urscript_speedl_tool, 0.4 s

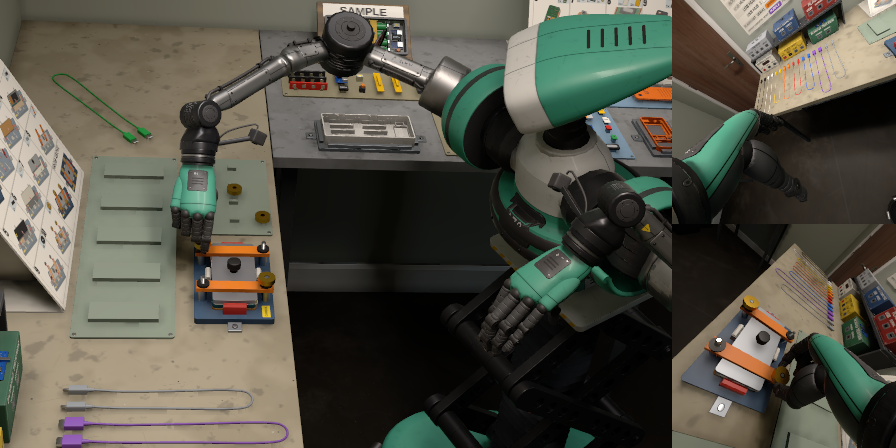R -121 1189 1590, 0 100 1, 5 1 -100, 11, tips 13 28 124, 18 64 125, 6 43 68, -10 40 60, -21 40 55. L 353 989 1181, 0 100 1, 88 0 47, 96, tips 15 12 123, 21 -106 124, 4 -106 125, -13 -107 122, -28 -104 102. Base. Camera 1247, 6 58 81, 100 -10 0

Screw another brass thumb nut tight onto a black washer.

speedl(in_tool([-0.001, 0.000, -0.003, -0.01, 0.00, 0.57]), a=5) # right
rq_move(255) # right
set_thumb([0.005, 0.000, 0.000]) # right
set_index([0.000, 0.000, 0.000]) # right
set_middle([0.000, 0.000, -0.006]) # right
set_ring([0.000, 0.001, -0.004]) # right
set_little([-0.002, 0.003, -0.006]) # right
speedl(in_tool([0.000, 0.000, 0.000, 0.00, 0.00, 0.00]), a=5) # left
rq_move(0) # left
set_thumb([0.000, 0.000, 0.000]) # left
set_index([0.000, 0.000, 0.000]) # left
set_middle([0.000, 0.000, 0.000]) # left
set_ring([0.000, 0.000, 0.000]) # left
set_little([0.000, 0.000, 0.000]) # left
set_base([0.000, 0.000, 0.000])
